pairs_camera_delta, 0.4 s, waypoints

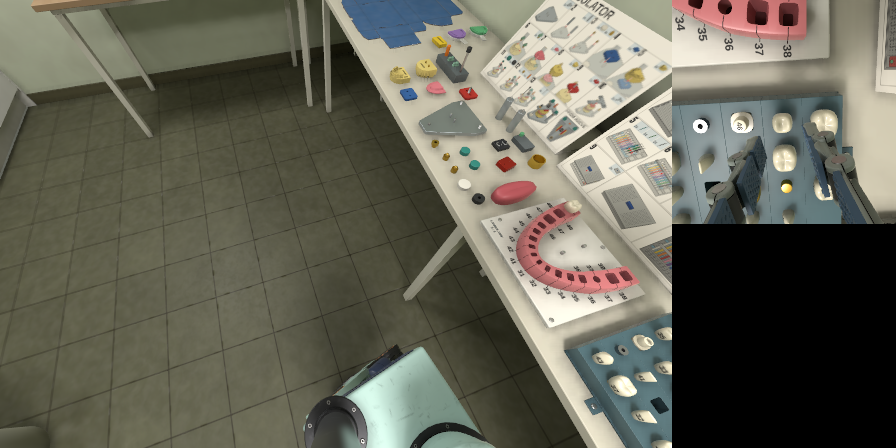R 643 180 469, 0 49 87, 88 -41 23, 39. Base. Camera 614, 0 -49 -87

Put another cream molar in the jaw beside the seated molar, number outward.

position x=+10 y=+45 z=-4 rotation rx=-0.5 ry=+5.8 rz=+10.1 | base forward=+0 left=+0 turn_left=+0.0
